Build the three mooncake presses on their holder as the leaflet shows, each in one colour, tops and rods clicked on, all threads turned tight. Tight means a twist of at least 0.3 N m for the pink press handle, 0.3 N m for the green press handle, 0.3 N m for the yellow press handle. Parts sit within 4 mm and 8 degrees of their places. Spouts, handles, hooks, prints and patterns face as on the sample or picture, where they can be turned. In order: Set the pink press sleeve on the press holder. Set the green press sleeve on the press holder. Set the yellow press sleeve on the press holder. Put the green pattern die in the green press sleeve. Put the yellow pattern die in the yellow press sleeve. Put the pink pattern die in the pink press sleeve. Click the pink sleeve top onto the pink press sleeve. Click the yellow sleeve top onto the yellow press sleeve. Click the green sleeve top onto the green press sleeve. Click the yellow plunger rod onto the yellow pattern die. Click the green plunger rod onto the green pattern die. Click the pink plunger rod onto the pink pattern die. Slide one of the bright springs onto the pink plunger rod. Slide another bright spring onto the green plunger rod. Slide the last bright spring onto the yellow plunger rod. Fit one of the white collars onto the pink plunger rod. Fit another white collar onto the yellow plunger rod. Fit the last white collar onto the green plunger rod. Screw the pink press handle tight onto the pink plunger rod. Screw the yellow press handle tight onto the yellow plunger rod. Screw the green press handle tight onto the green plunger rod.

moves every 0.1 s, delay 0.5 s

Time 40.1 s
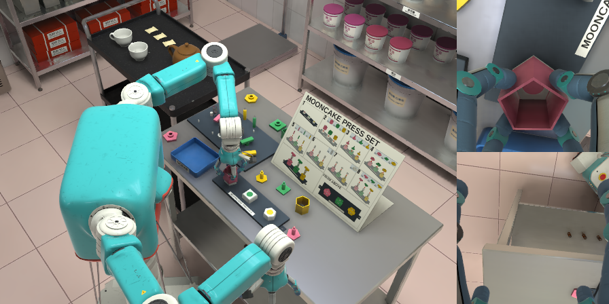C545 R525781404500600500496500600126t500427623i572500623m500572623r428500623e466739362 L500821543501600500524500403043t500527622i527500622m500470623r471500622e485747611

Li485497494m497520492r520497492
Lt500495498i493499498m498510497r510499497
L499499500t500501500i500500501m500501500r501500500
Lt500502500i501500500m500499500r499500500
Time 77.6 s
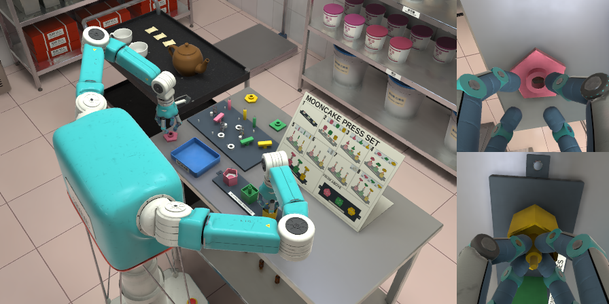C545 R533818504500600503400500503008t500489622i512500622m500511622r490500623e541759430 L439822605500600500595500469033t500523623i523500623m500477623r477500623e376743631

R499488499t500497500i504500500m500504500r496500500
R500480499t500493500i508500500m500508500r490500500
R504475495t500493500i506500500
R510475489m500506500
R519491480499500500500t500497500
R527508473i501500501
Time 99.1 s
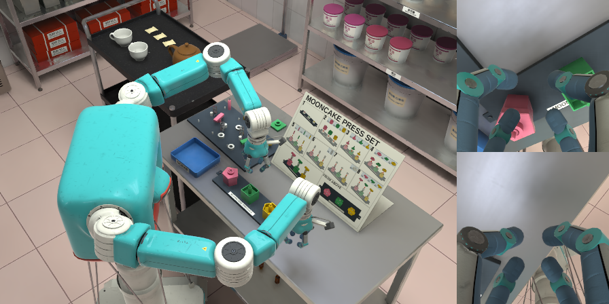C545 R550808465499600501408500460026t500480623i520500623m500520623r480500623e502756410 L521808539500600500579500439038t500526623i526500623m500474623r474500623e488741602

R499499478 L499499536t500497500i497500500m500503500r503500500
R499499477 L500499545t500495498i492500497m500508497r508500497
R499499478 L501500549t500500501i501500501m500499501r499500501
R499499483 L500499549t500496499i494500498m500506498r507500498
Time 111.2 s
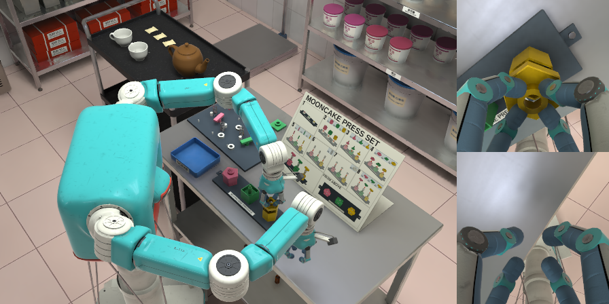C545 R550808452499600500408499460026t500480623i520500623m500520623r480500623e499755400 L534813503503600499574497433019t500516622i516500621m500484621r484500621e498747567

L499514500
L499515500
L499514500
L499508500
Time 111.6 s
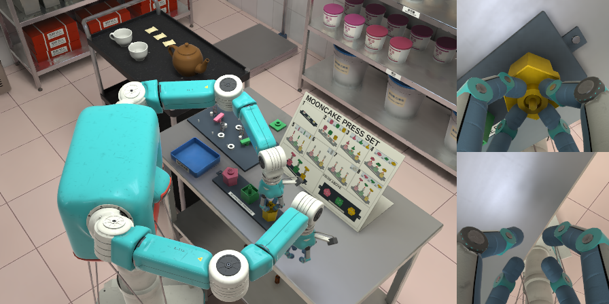C545 R550808452499600500408499460026t500480623i520500623m500520623r480500623e499755400 L534818503504600498574496433019t500516622i516500621m500484621r484500621e498750568

L500501500
L500496500
L499492500
L499492500
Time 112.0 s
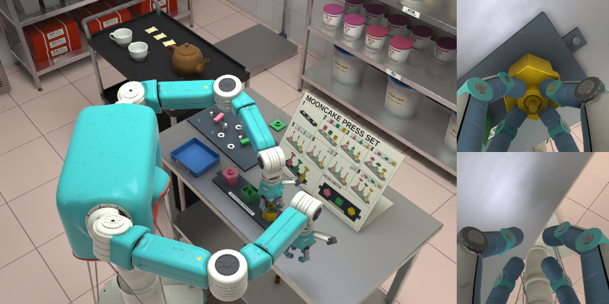C545 R550808452500600500408500460026t500480623i520500623m500520623r480500623e499755400 L533818503505600497574494433019t500516622i516500621m500484620r484500621e498751568

hold
hold
hold
L499501500
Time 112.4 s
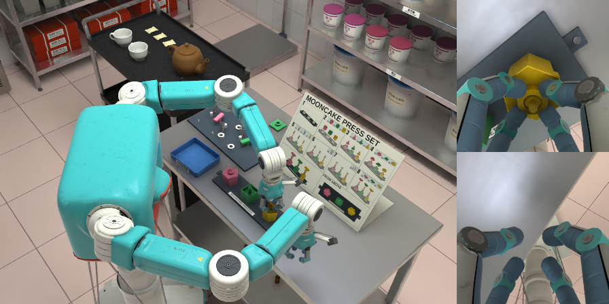C545 R550808452499600500408499460026t500480623i520500623m500520623r480500623e499755400 L534818503504600498574496433019t500516622i516500621m500484621r484500621e498750568

L499504500
L499504500
L499502500
hold
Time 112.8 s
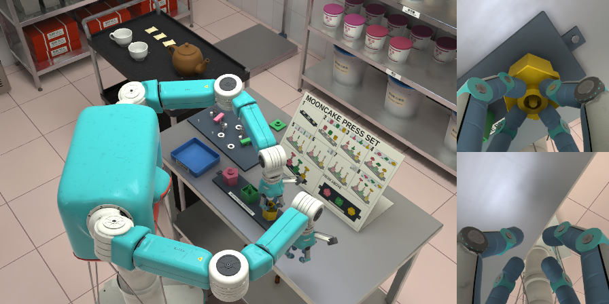C545 R550808452499600500408499460026t500480623i520500623m500520623r480500623e499755400 L534817503504600498574496433019t500516622i516500621m500484621r484500621e498750568

hold
hold
Lt500492496i489500495m500510495r510500495
Lt500501500i499500500m500501500r501500500
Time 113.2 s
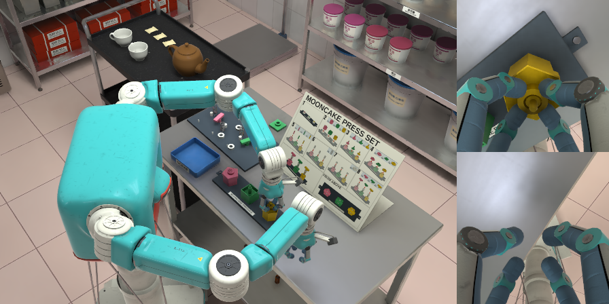C545 R550808452499600500408499460026t500480623i520500623m500520623r480500623e499755400 L533818503504600498574496433019t500516622i516500621m500484621r484500621e498750568

L499498500t500502500i501500500m500499500r499500500
L500496500t500503500i503500500m500498500r498500500
L500487500t500503500i503500500m500497500r497500500
L498478502t500506500i506500500m500494500r494500500
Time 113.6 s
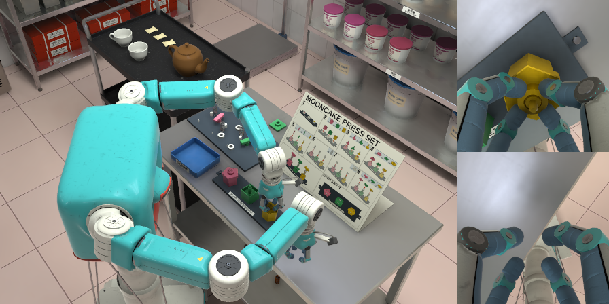C545 R550808452499600500408500460026t500480623i520500623m500520623r480500623e499755400 L533818503504600498574496433019t500516622i516500621m500484621r484500621e498750568

L496475513i506500501m500494501r494500501
L494477526501500500500t500505500i505500501r495500501
L492488539501500501500t500503501i503500501m500496502r496500501
L490499548
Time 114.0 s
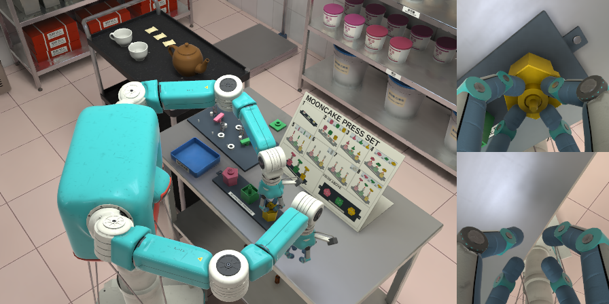C545 R550808452499600500408499460026t500480623i520500623m500520623r480500623e499755400 L534818504504600498574496433023t500519622i519500622m500482621r482500622e498750568

L489505552
L489505552i501500500
L489505551
L489505551
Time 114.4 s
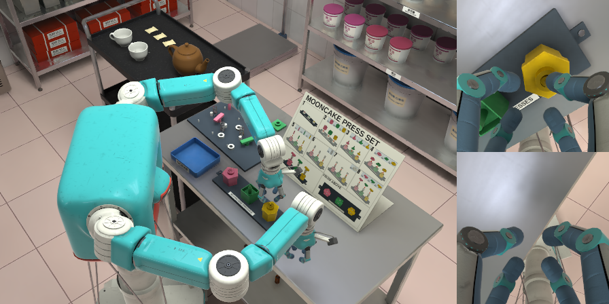C545 R550808452499600501408499460026t500480623i520500623m500520623r480500623e499755400 L532809509504600498574496433035t500525622i524500622m500476622r476500622e497745574

L489505551500500501500
L490504551e475497537
L492504551501500501500
L494504551
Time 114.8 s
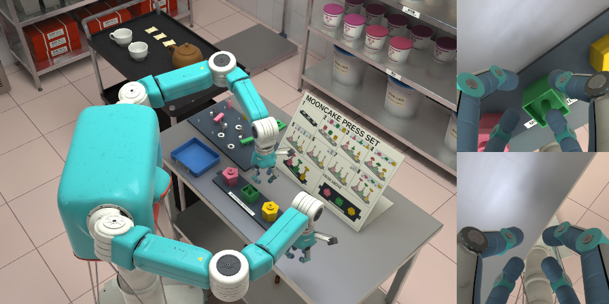C545 R550808452499600501408499460026t500480623i520500623m500520623r480500623e499755400 L528810531503600499574497433039t500526623i525500623m500474623r474500623e492744595

L498505551
L503505551
L508505551
L513505549
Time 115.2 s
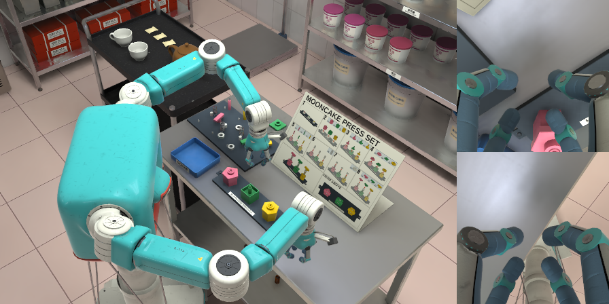C545 R550808452499600500408499460026t500480623i520500623m500520623r480500623e499755400 L523813554503600498574497433039t500526623i526500623m500474623r474500623e482743613

L518505547500500501500
L523505546
L528504543e506504496
L531504541e511507492
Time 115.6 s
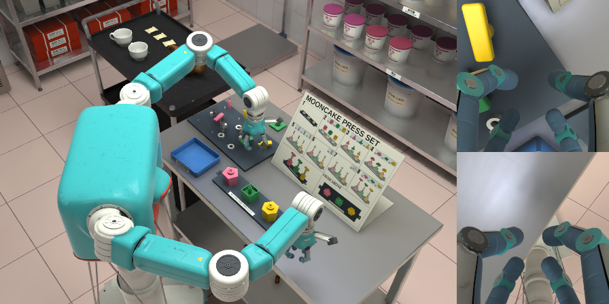C545 R550808452499600500408499460026t500480623i520500623m500520623r480500623e499755400 L522816577502600499574498433039t500526623i526500623m500474623r474500623e470744625

L532503538e517511488
L530504536
L524503529
L517502520
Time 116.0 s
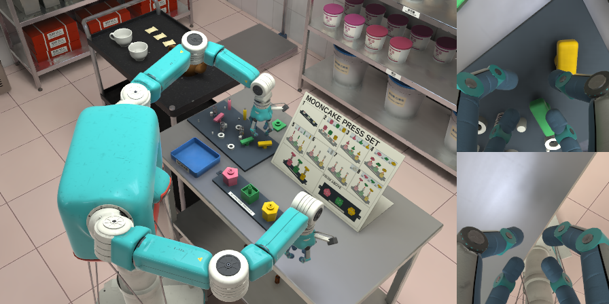C545 R550808452499600501408500460026t500480623i520500623m500520623r480500623e499755400 L530818598501600499574499433039t500526623i526500623m500474623r474500623e466747629

L509499510
hold
hold
L497508500t500497500i497500500m500503500r503500501
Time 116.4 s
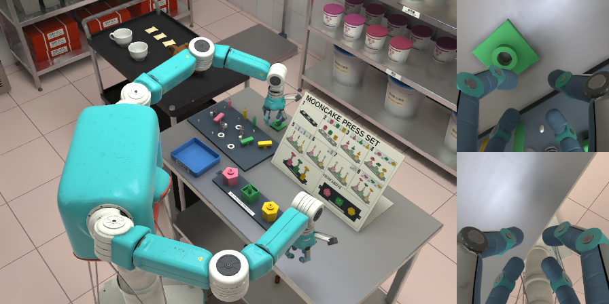C545 R550808452499600501408500460026t500480623i520500623m500520623r480500623e499755400 L543821616500600499574500433039t500526623i526500623m500474623r474500623e473751624

L495517499t500495498i494500498m500506498r505500499
L496519499t500497500i498500500m500502500r502500500
L499514500t500494498i493500498m500508497r507500497
L499507500t500501501i502500501m500499501r499500501
